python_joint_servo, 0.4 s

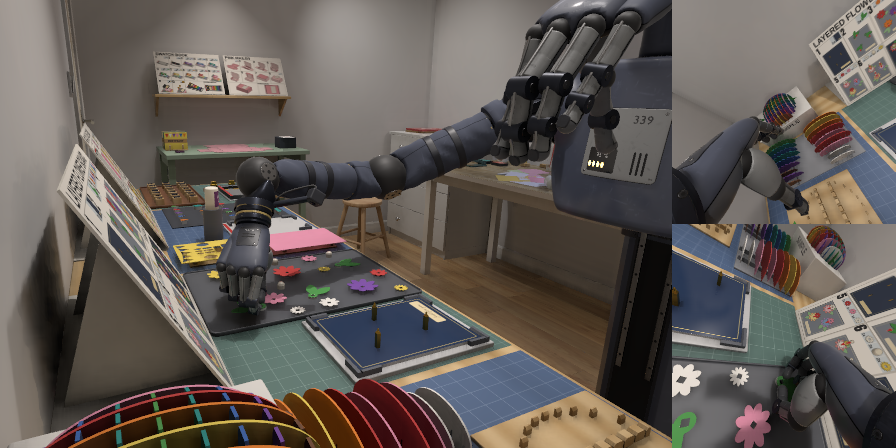R joints 59 27 -43 56 76 -71 -48, 679 -206 15, 0 0 -100, 52 86 0, 4, tips 18 33 107, 18 59 108, 6 44 70, -10 40 62, -21 39 56. L joints 77 33 -35 103 51 -115 40, 563 206 315, 0 0 -100, -100 0 0, 96, tips 15 12 123, 21 -106 124, 4 -106 125, -13 -107 122, -28 -104 102. Torso joints 645. Base. Camera 896 445 345, -46 -85 -26, -88 48 2
right.servo_j([1.028, 0.476, -0.746, 0.974, 1.330, -1.244, -0.831])
right.gripper.move(0.004)
right.move_thumb(0.018, 0.033, 0.107)
right.move_index(0.018, 0.059, 0.108)
right.move_middle(0.006, 0.044, 0.070)
right.move_ring(-0.010, 0.040, 0.062)
right.move_little(-0.021, 0.039, 0.056)
left.servo_j([1.339, 0.573, -0.603, 1.796, 0.896, -2.012, 0.705])
left.gripper.move(0.096)
left.move_thumb(0.015, 0.012, 0.123)
left.move_index(0.021, -0.106, 0.124)
left.move_middle(0.004, -0.106, 0.125)
left.move_ring(-0.013, -0.107, 0.122)
left.move_little(-0.028, -0.104, 0.102)
torso.move(0.645)
base.move(0.000, 0.000, 0.000)

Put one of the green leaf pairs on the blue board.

right.servo_j([0.997, 0.516, -0.763, 1.274, 1.231, -1.263, -0.491])
right.gripper.move(0.000)
right.move_thumb(0.018, 0.034, 0.106)
right.move_index(0.018, 0.054, 0.106)
right.move_middle(0.006, 0.044, 0.067)
right.move_ring(-0.010, 0.042, 0.060)
right.move_little(-0.021, 0.040, 0.054)
